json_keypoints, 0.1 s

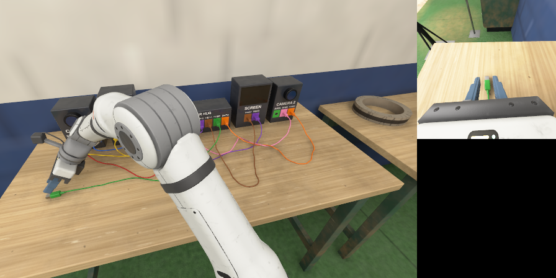R 486 523 52, -11 69 -71, 99 15 0, 28. Base. Head -12 38. Camera 8 133 530, 77 -16 -61, -20 -98 0
{"arm": {"points": [499.1, 439.8, 137.2, 462.6, 519.6, 51.8, 509.8, 526.7, 51.7]}, "base": [0.0, 0.0, 0.000], "head": [-0.202, 0.659]}

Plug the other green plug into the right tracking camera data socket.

{"arm": {"points": [499.1, 439.9, 132.9, 462.7, 519.7, 47.6, 509.9, 526.8, 47.5]}, "base": [0.2, 0.0, 0.000], "head": [-0.201, 0.659]}
